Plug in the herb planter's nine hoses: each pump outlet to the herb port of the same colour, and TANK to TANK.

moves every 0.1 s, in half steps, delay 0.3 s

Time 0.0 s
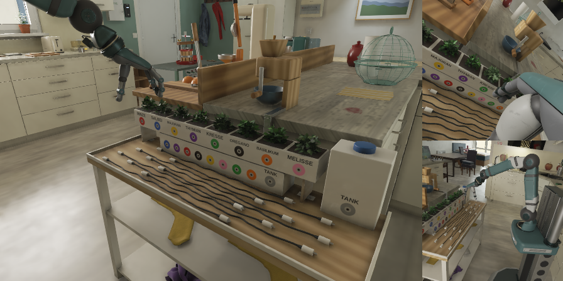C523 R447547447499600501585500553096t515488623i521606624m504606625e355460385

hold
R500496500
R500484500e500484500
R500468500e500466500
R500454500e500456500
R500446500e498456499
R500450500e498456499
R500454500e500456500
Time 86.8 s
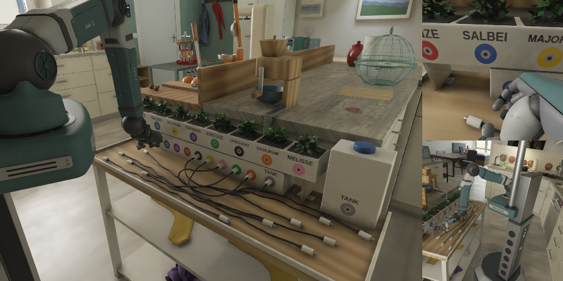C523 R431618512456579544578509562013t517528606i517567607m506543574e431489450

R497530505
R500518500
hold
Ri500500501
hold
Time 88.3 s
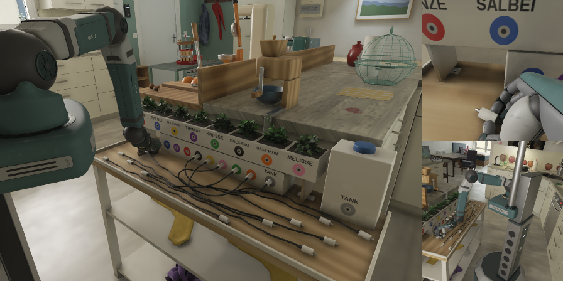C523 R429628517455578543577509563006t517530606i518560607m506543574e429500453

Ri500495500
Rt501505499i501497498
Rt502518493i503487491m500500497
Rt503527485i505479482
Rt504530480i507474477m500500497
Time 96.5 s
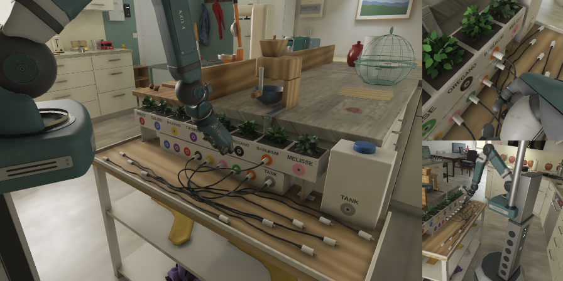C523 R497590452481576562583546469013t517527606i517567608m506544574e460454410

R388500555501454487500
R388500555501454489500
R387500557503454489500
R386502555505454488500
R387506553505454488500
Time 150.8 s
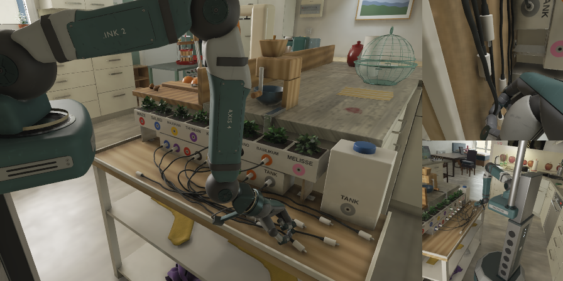C523 R547625382555570454560505580000t519540605i519554607m507545562e499495382

Rt500504498i501496496m500499506
Rt499490501i499510500m500497509
Rt499487502i498513501m500499505
Rt499485502i498514501m500500502
Rt500493501i499506501m500501504
Rt500499500i500501500
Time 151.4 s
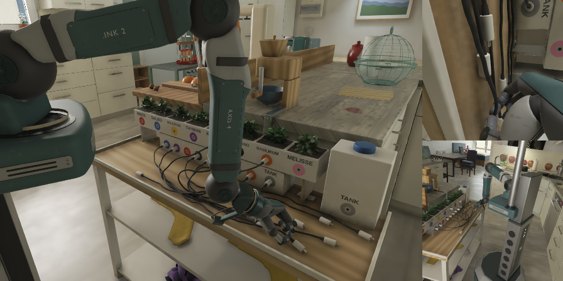C523 R547625382555570454560505580000t518536605i519558606m507543569e499495382

hold
Ri500499500
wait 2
R500498500
R504482499500502502500
R507462494501504504500
R520456483506510515500
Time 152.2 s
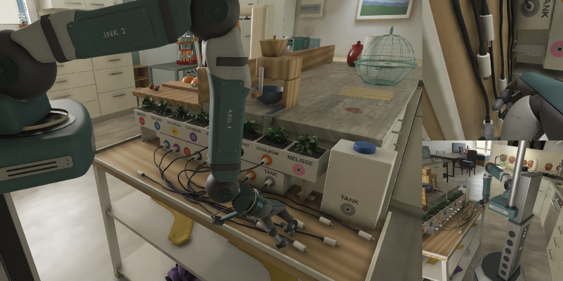C523 R547625383555570454560505580013t517527607i517567608m507544574e499495382

R534464473510518524500
R530478478509516518500
R512490491
hold
hold
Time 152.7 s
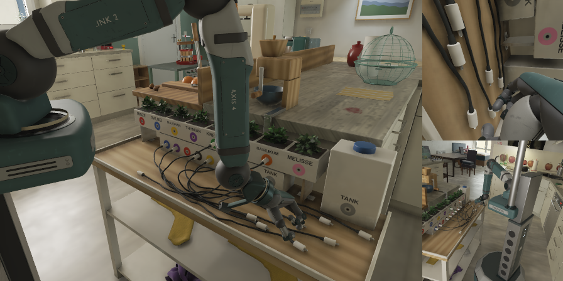C523 R551617379545576453565508575013t517527607i517567608m507544574e496485379

R500514500510510506500
R498530500517518510500
R496540501517520510500
R497540503514516507500
R499536502
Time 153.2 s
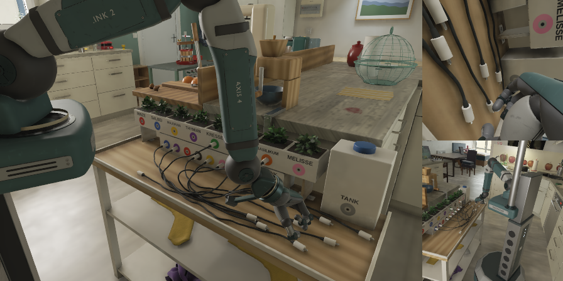C523 R553617378538580454569508572013t517527607i517567608m507544574e496484378

R499530502502502501500
R500518500
R500506500
hold
hold
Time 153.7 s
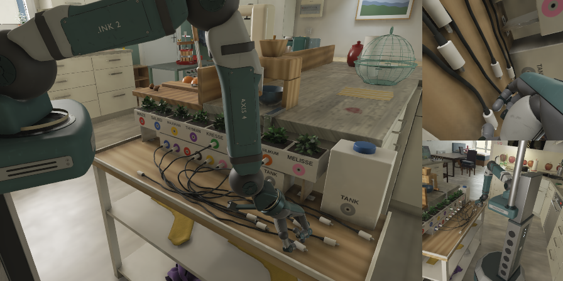C523 R552627379529586459576505565013t517527607i517567608m507544574e498492378

Rt500504500i500495501
hold
hold
Rt500503500i501495500
R498502499i501495500
Rt500498500i501495500
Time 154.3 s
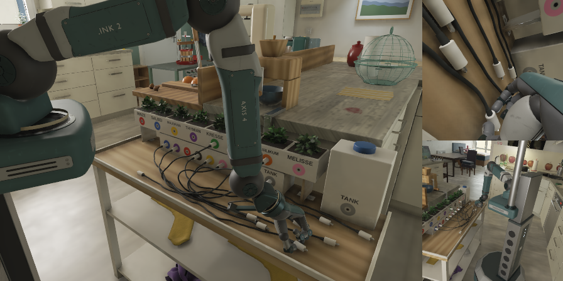C523 R552627379529586459576505565007t517530607i518563608m507544574e499492378

Rt500498500i500499500
Rt502511494i502490494m500500499
Rt503523487i504481486m500500497
Rt504529481i506476480
Rm500500497
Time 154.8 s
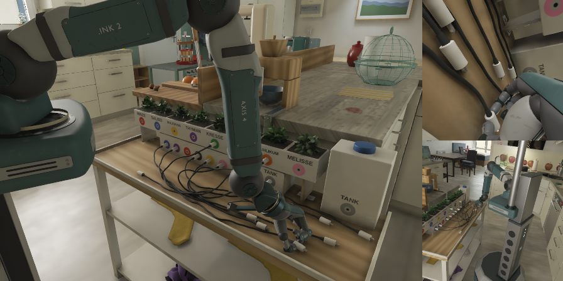C523 R552627379529587459576505565004t518531606i519558607m507544574e499492378

Rt503524485i505476482m500500497
Rt502520489i505479486m500500497
Rt502516492i504481489m500500497
Rt502515492i504482489m500500497
Rt502518489i505479486m500500497
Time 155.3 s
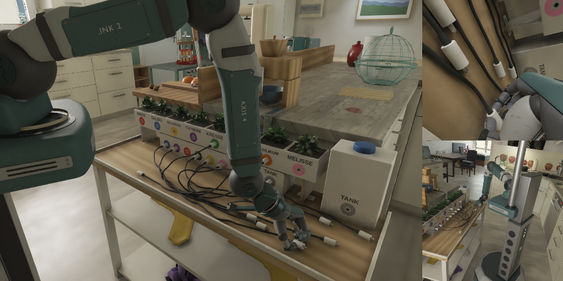C523 R551627379529587459576505565000t518536605i519558607m507544569e499492378

Rt503522486i506477482m500500497
Rt503524484i506475480m500500497
R502488500t504526481i507474477m500501498
R500466500m500501498
R495436505498496500500t503525483i506474479
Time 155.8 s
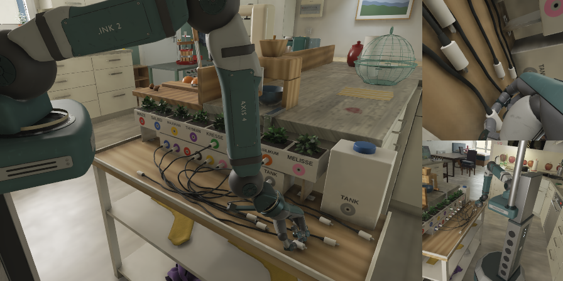C523 R551627379529587459576505565001t518535605i518558608m507544565e499492378

R487412516497492503500t502521487i505477482m500501498
R482398525495488505500t502517490i505480485m500501498
R477392533494486508500t501515492i504482488
R469394543492482508500t502518490i505479485
R460402553490476509500t502521487i505477482m500500501
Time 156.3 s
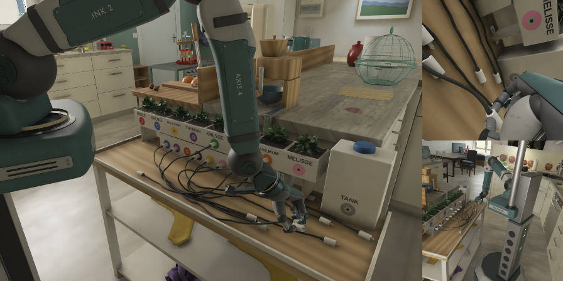C523 R549610382529586459573508568001t518535605i519558608m507545561e492475379

R449420566490472509500t503524484i506475479
R440442581490468509500t504526482i507473477
R432464591490466509500
R429482596490464509500
R426494601489462507500t504526483
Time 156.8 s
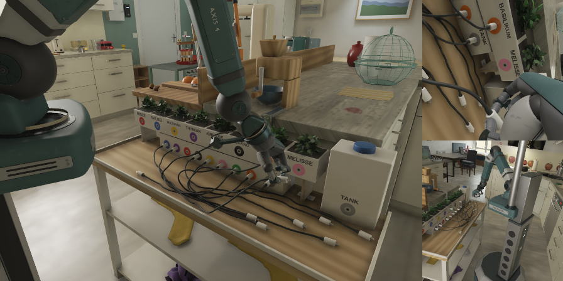C523 R538587397533585458555519581001t518535605i519558608m507546562e474454385

R424500601491460506500
R424502601491460506500
R424502601489460507500
R423502604489458505500
R423500604491458504500
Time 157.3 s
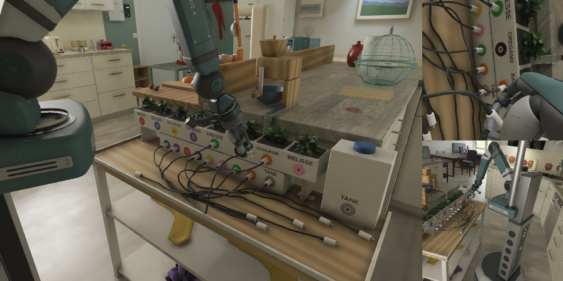C523 R522584419541583463526528592001t518535605i518558608m507546562e466450394

R423500604491458504500
R422502602491458504500
R420502602490460502500
R420502602490460502500
R422506600490460502500
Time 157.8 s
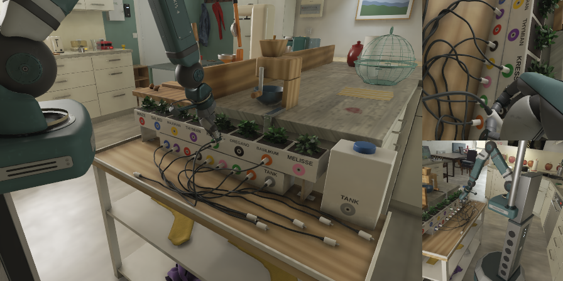C523 R501584448551582473486539591001t518535605i518558608m507546562e455450409

R423512598490462502500
R428524592490464500500
R432540583490466500500
R441558570490472500500
R452574557492476500500
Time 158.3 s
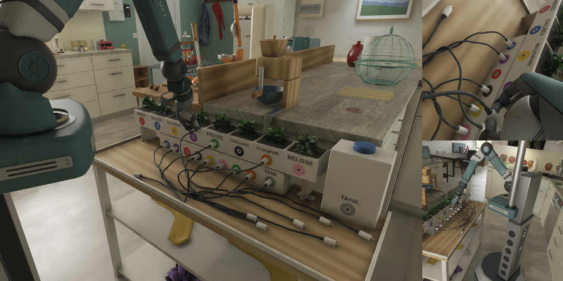C523 R483587473557580484456546577001t518535605i518558608m507546562e446454422

R464582546494480500500i507473476
R470586536494484500500
R472588530494484500500
R474590527494484500500
R481570521496488499500
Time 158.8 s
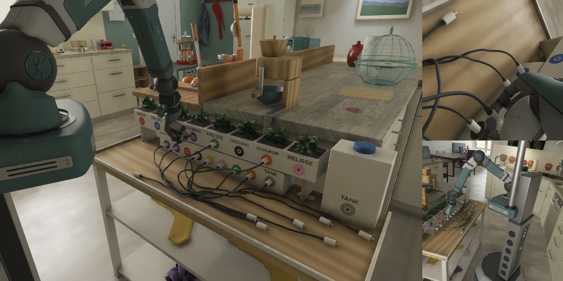C523 R473604486559580490442551563001t518535605i518558608m507546562e444467435

R488534511
Rt504524485i507474477
Rt503521488i506476480
Rt502518491i505479483m500500499
Rt501514494i504482486m500500498
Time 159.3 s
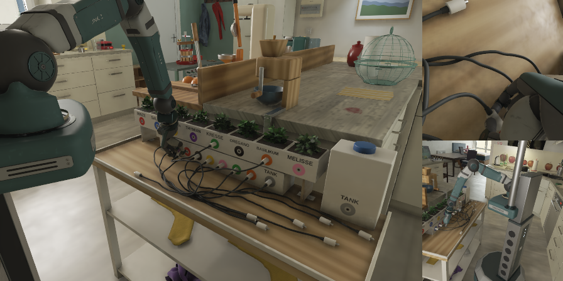C523 R469620492560579492436554555001t518535605i518558608m507546562e444483444

R500500500t501510496i503485489m500500499
hold
hold
Rm500500502
hold
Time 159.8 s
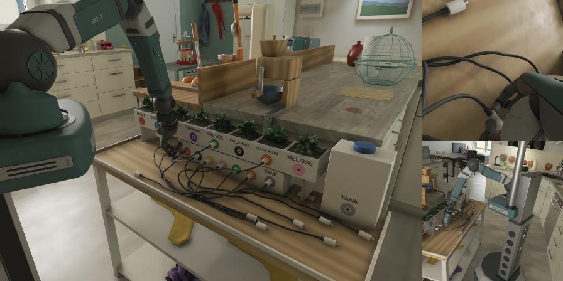C523 R469620492560579492436554555002t517534606i520557608m507546561e444483445

hold
R508498506492498502500
R516496513486496503500
R517498516
R514500515
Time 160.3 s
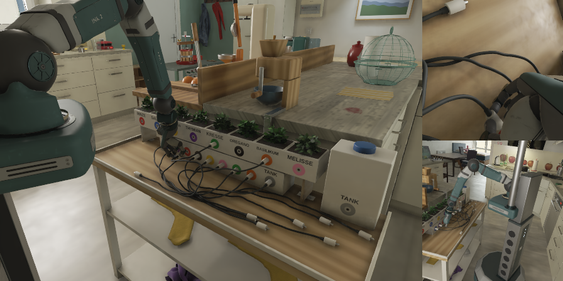C523 R469620492560579492436554555002t517534606i520557608m507546562e444483445

R514498515t503511495
R512498516500500500500
R509498512t502513494i502484488
Rt502516492i503482486
Rt502519490i503480484
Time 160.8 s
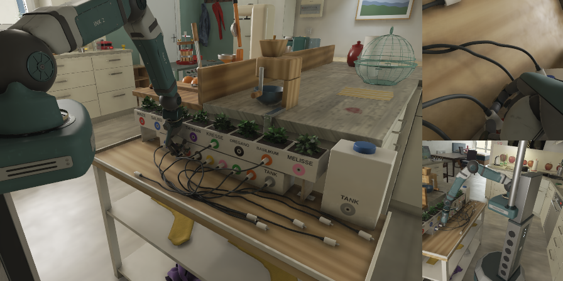C523 R473619495559580488434556550002t517534606i520557607m507546562e445486445

Rt503522488i505477481
Rt504525485i506475478
R507496513505498497500t504527484i506474476
R511496518511494495500t504526484
R514494521511492493500
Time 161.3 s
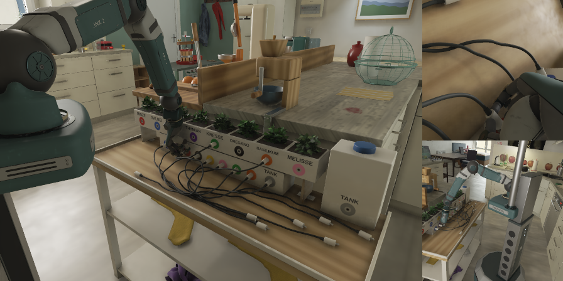C523 R473620495559580488434557550002t518534605i519557607m507546562e445487445

R514492523509494494500t504526482i506474479
R517492525505496497500
R519490526505498497500
R516492521
R513492519504500499500
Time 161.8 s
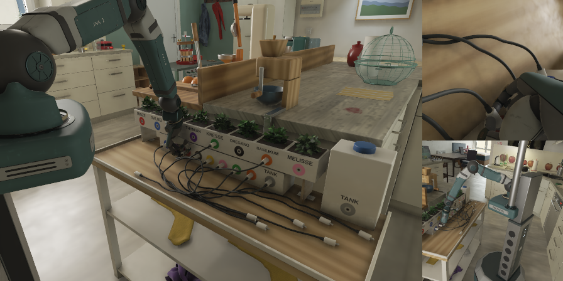C523 R474620497563578495433556549001t520536604i519558607m507546562e446487445

R511492520
hold
Rt501522487i506474481
R507494513t499510495i502487493
R500498502t500499500i500499500
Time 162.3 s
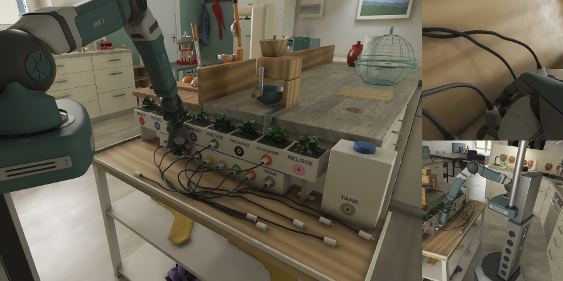C523 R475620498564577497433557548000t522538603i519559608m507546562e446487445

R500500500t500497500i500502500
R500500500t500495500i500503499
R488496486500500500500t498491502i499507499m500500502
R473488468500498500500t497492504i499507499m500498507
R465470459500502502500t497495503m500499506
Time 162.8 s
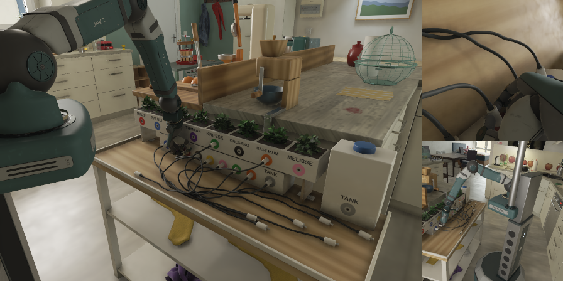C523 R475620497564577498433556549004t522535603i518562608m507546563e446486445

R470450462503510503500i500501500m500500506
R476446471508526506500t498500500i500499500m500500506
R477458475511544512500
R473472476515554517500t499500500
R471482474517558518500
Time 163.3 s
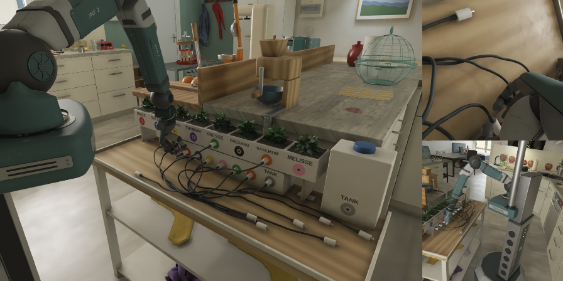C523 R468612490562578497435554553014t518527606i517568608m507545570e443478442

R466490469519556518500
R463496468517554520500
R463500466517554520500
R462500464518554522500
R462500464518554524500
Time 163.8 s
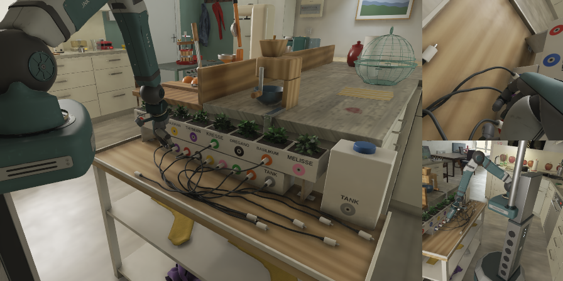C523 R459607482545588483462536585013t517527606i517567608m507544574e440468437

R462500464518554524500
R464500464519554526500
R464500462519552526500
R462502462519550528500
R462502462520550530500
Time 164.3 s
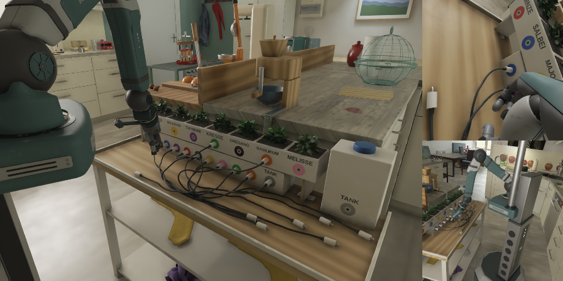C523 R447607472513598485507515599013t517527606i517567608m507544574e437465435

R464508464520550530500
R467516465520548532500
R470526470520548532500
R475534475521548534500
R478542477521546534500
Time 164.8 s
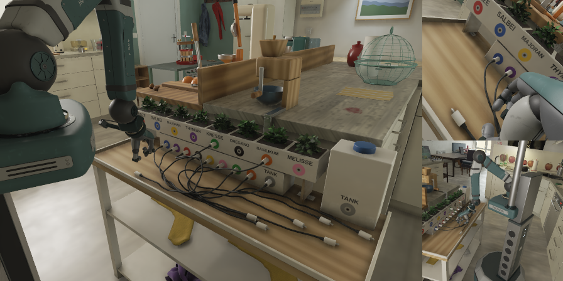C523 R438609464486599501545505589013t517527606i517567608m507544574e436466437

R478546479521544536500
R486534485515532527500
R494516493
hold
R500498500500500500500
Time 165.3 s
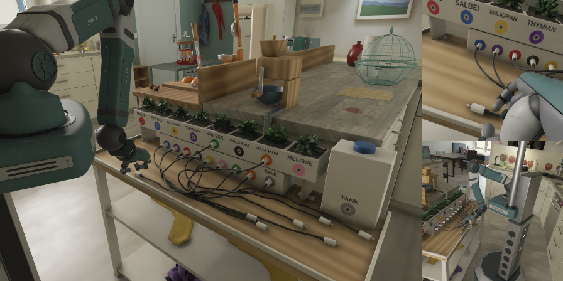C523 R430618459463588530575509565013t517527606i517567608m507544574e437484447

Ri501497501
Ri504488503
Ri504488503
Ri502488502
Ri500495504
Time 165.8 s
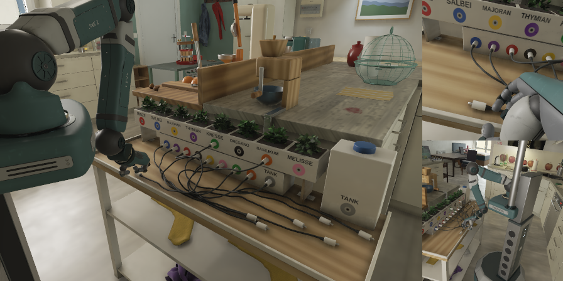C523 R430619458462587532577510563011t517527606i519563609m507544574e437488449

Ri500500505
Ri500503506
Ri500505506
Ri500506505
Ri500507505
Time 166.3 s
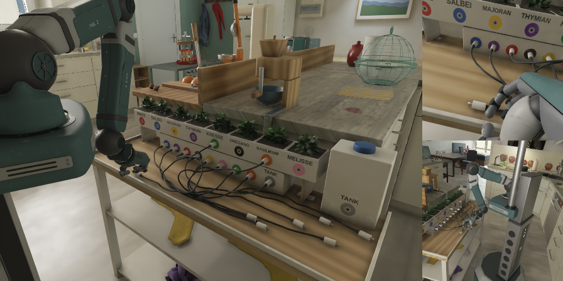C523 R430619458462587532577510563007t517527606i521554615m507544574e437488449

Ri500507505
Ri500507504
hold
hold
R502510501
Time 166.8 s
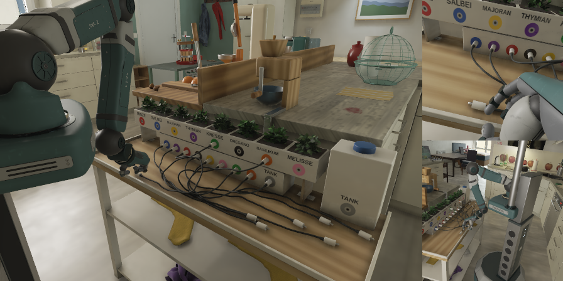C523 R430619458462587532577510563012t517527606i521566625m507544574e437488449

R504522501
R502526501
R502524500
R506516507500502500500
R514506515
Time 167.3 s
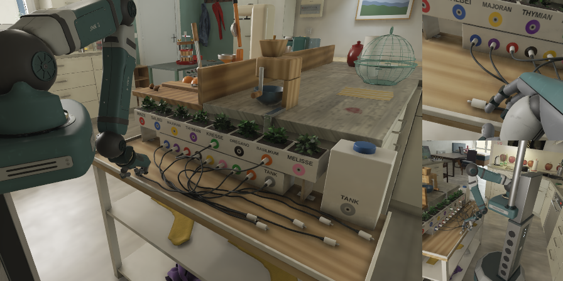C523 R431622459462587532577510563013t517527606i521567625m507544574e437492450

R518500522500504500500i500502501
R518500524500504500500i500504501
R518500524500504500500i500506502
R518500524i500507502
R512490514500502500500i500508502
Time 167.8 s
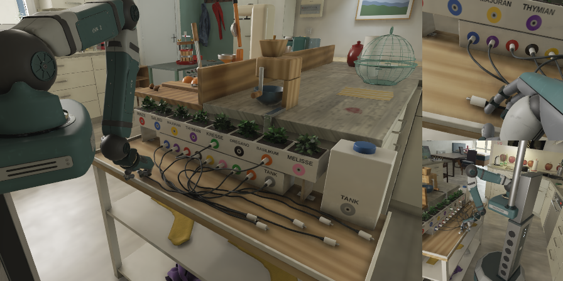C523 R433624462463587533578510561013t517527606i521566625m507544574e439493450

R504474501
R499474496i500500499
R499486496i500495498
hold
Ri500496499
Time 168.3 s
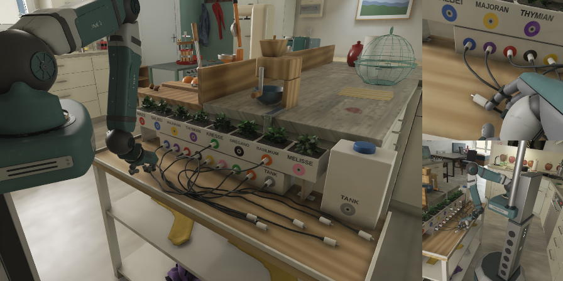C523 R436621466464587534579510560017t517527606i521574627m507544574e440489448

Ri500498500
R507492504i496511492
R520474514500504498500i495510482
R527466516
R516478508i498499490
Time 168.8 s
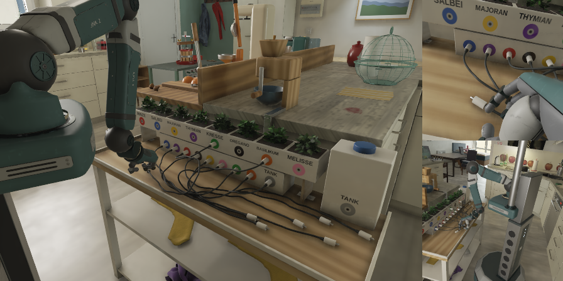C523 R436619466464587534580510560014t517527606i520569624m507544574e440486447

Ri500492498
Ri501495500
Ri501495500
Rt500499500i500499499
Rt500506498i501493497m500499499
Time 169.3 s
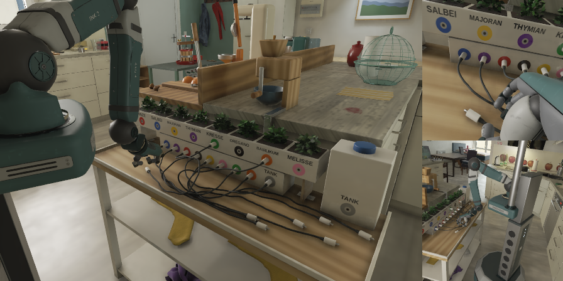C523 R440615468465587534581510558015t517527606i517570608m507544574e441481444

Rt500499500i500498500m499499500
R499504504502502501500t500507497i501491497m500500499
R497522521510508506500t500502500i500497500m499500500
R493540537517512510500t501509497i502491497m500500497
R493548539517512512500t500496502i499504502m500500501
R495544530515510511500m500500502
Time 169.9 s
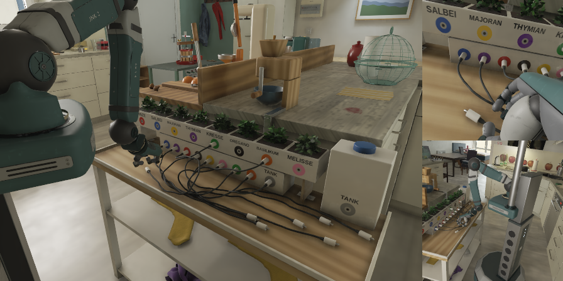C523 R440615468465587535581509558010t517529605i518565606m506543573e441481445

R498538517m500500502
R500530506504502501500m500500501
R500516500
R501506498t500499500
hold
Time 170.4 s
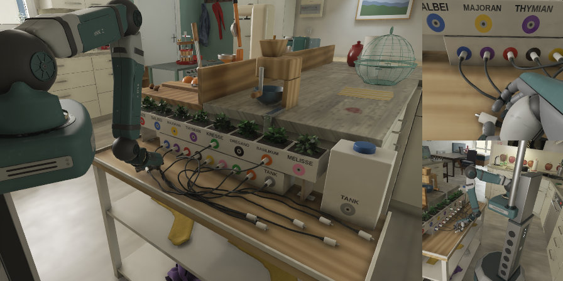C523 R438626477462579548585510552010t517529606i518565607m506543574e440497450

Ri500501501m500501501
R498504499t500505500i500496501
hold
Ri500495500
Ri500494499
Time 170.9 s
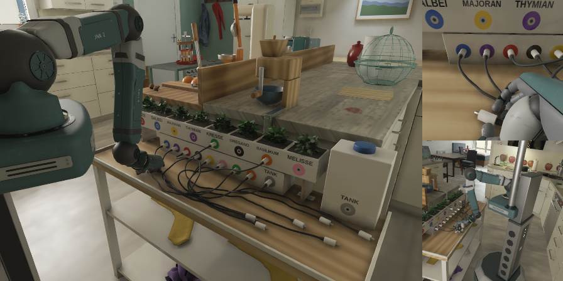C523 R439627477462578549585508552012t517527606i518565607m506543574e441499451

Rt500502500i501494499
Ri501495500
Rt501504498i501494497m500501500
Rt502517490i503483489m500500498
Rt504527482i506475480m500500497
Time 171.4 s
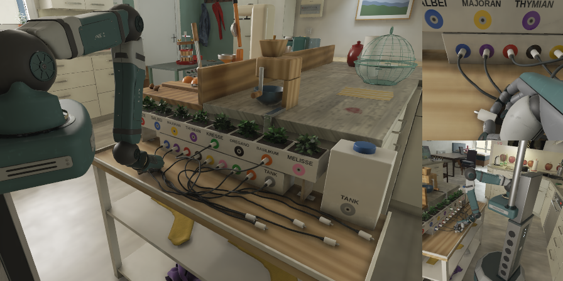C523 R439627477462579549585508552003t517533607i518559608m506543574e441499451

Rt504529479i506473477m501500497
R496498499m501500497
R496478501499500502500t505529478m501500497
R495450505500504506500t505529478i507472476m500500497
R492422516498512517500t504526481i506473479m500500497
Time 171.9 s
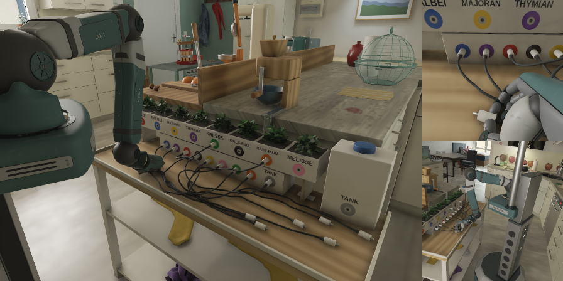C523 R439627477462578549585508552001t517534606i519558608m506543571e441499451

R484408529497520528500t503523484i505476482m500500497
R480400542495526536500t503519488i505479486m500500497
R474404552494532541500m500500497
R468424568492534543500t504522485i506477483m500500497
R461450584490534544500t504525482i506475480m500501498
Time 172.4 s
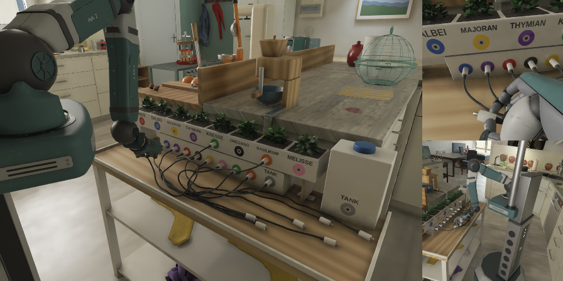C523 R436607482455572553588525540001t517535607i518558609m507543566e436476444

R456474598488536542500t505527480i507473477
R452492605487536540500t505529477i508471474m500502499
R451498607486538536500m500501500
R452500605484538535500
R452502603484540533500
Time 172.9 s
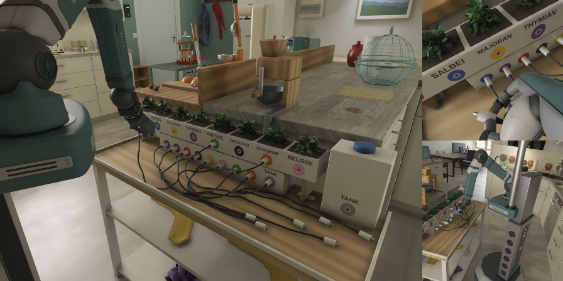C523 R426595505449558563579560509001t517535607i518558609m507544562e425466439

R453508598483542531500
R458526587484544527500
R468538568485542522500
R483528537491526513500
hold
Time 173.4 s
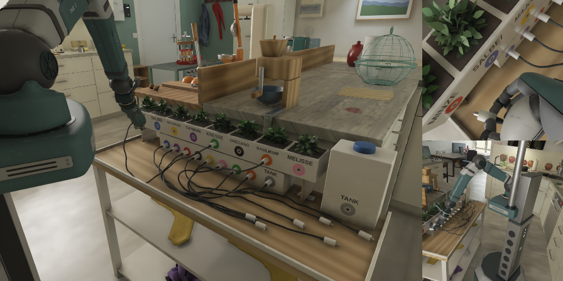C523 R415596530457554572558578476001t517535607i518559609m507545563e418473444

Rt504527479i507472476
Rt504524483i506474480m500501499
Rt503521486i505477483m500501498
R502500501505508503500t502517489i504480486
R502500501512516507500t502514491i503483488
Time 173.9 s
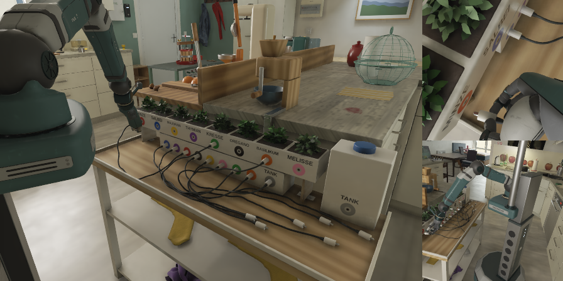C523 R412601537464555575547580464002t517535607i518559610m507545562e415482449

R504500501515518509500m500499501
R504500501515518511500
R505498503515520511500
R504500501515518511500
R504500501516518513500
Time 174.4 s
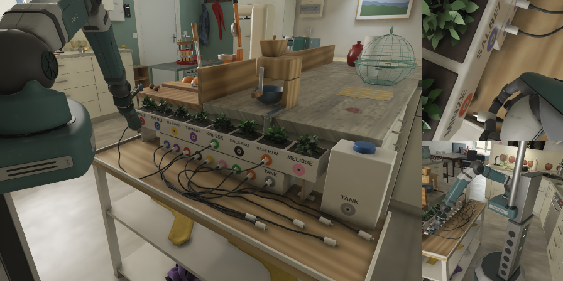C523 R413601538470546584538586467002t517534606i520558609m507545562e415482449

R504500501516518513500
R508500506510512508500
R511500512
R512498516
R512498516498500499500
